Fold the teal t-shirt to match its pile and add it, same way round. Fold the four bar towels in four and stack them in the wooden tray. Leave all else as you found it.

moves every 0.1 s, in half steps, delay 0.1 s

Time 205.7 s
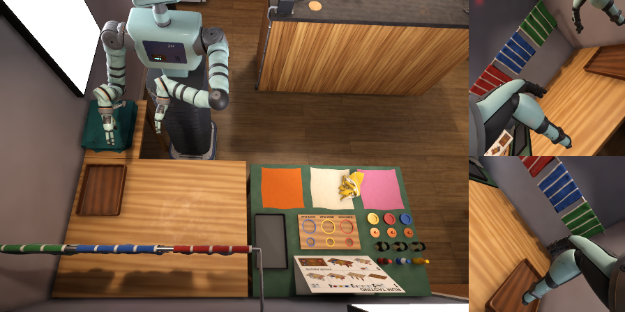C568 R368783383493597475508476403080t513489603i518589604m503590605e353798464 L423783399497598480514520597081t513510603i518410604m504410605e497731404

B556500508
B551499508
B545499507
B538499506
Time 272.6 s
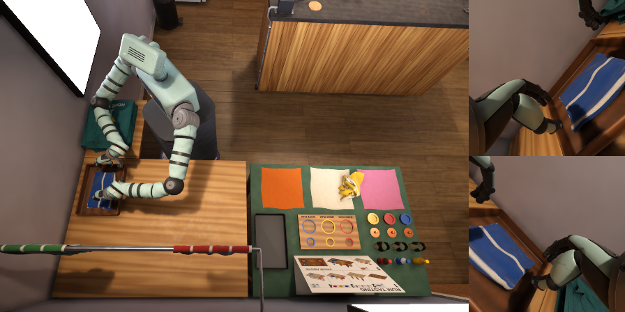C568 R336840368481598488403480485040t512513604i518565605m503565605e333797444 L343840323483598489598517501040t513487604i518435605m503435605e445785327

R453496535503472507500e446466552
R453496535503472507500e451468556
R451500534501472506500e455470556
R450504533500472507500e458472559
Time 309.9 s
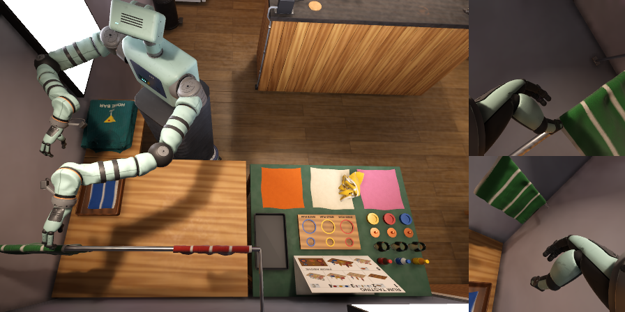C568 R330748352479593469449462422043t512511604i518568605m503568605e309729445 L370715264474584452500550587039t513486604i518434605m503434605e444717337

L493522490t500499500i500502500m500502500
L493522490t500495500i500503500m500502500
L494522491t500501500i500501500e489500505
L494520491t500497500i500502500m500501500
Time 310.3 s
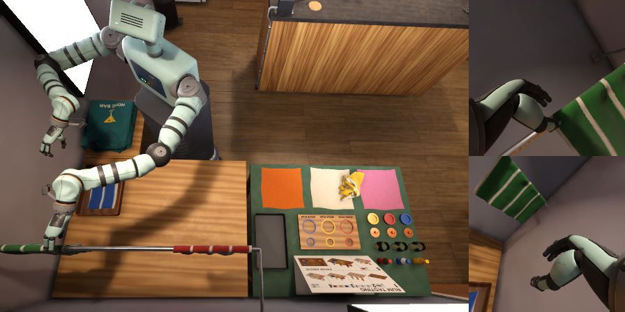C568 R330748352479593469449462422043t512511604i518568605m503568605e309729445 L368721261474584452500550587033t513482604i518438605m503437605e442719338

L495520489t500501500i500499500
L495520489t500497500i500502500m500501500
L495520489t500501500i500499500m501500500
L495516494t500497500i500502500m500501500
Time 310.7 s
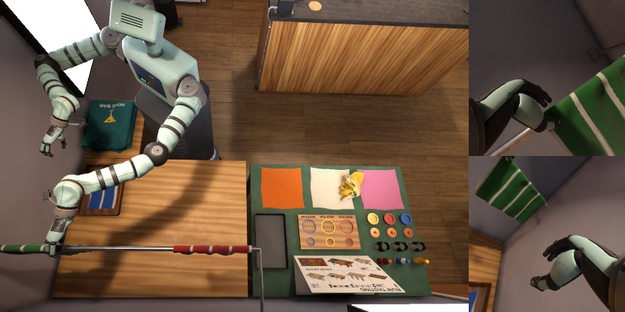C568 R330748352479593469449462422043t512511604i518568605m503568605e309729445 L366726258474584452500550587031t513481604i518439605m503438605e440719339

L498510496t500501500i500500501
hold
hold
L504498505i500500499
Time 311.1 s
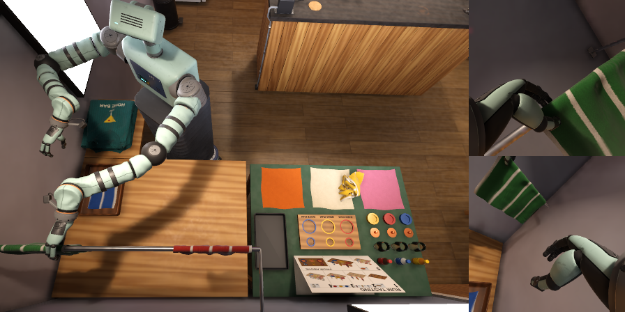C568 R330748352479593469449462422043t512511604i518568605m503568605e309729445 L365728256474584452500550587031t513482604i518439606m503438605e438720340

hold
hold
L502496504
hold
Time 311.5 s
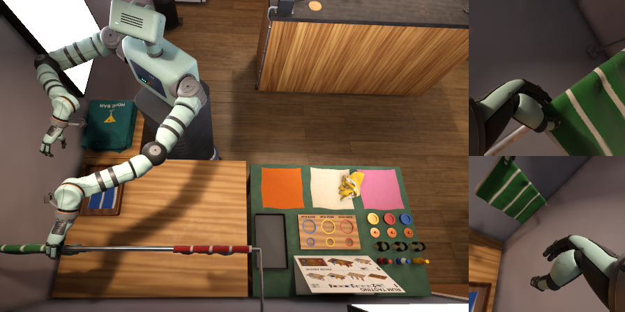C568 R330748352479593469449462422043t512511604i518568605m503568605e309729445 L366728257474584451500550587031t513482604i518439605m503438605e438720340

hold
Lt500499500m500501500
Lt500496500i500504500m500505500
hold
Lt500496500i500504500m500505500
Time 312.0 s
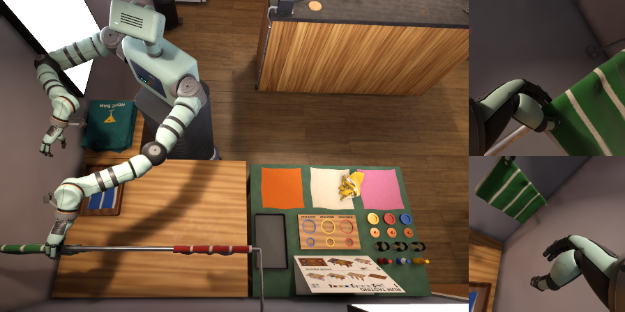C568 R330748352479593469449462422043t512511604i518568605m503568605e309729445 L365728257474584451500550587027t513480604i518441605m503441605e438720340

Lt500496500i500504500m500504500
Lm500503500
Lt500499500i500499500m500501500
Lt500495499i500503500m500502500
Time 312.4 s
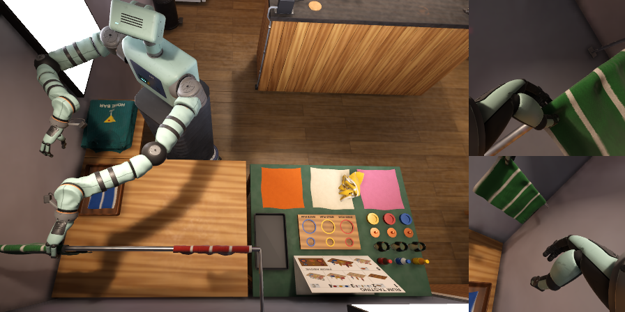C568 R330748352479593469449462422043t512511604i518568605m503568605e309729445 L365728257474584451500550587019t513476604i518445605m503446605e438720340

Lt500499500i500502500m500501500
Lt500496499i500503499m500502499
Lt501489497i500506498m500504499
Lt501485495i500508497m500505498
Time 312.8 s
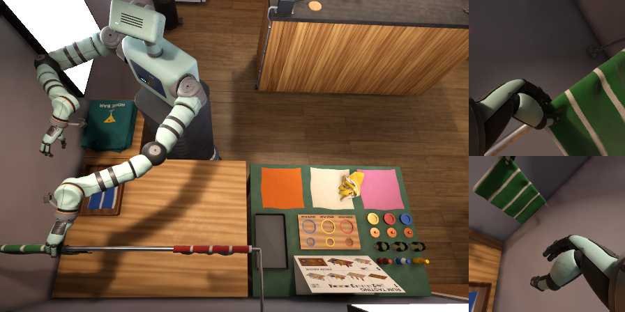C568 R330748352479593468449462422043t512511604i518568605m503568605e309729445 L365728257474584451500550587016t513475604i518447605m503447605e438720340

hold
Lt501486496i499507498
hold
Lt502486495
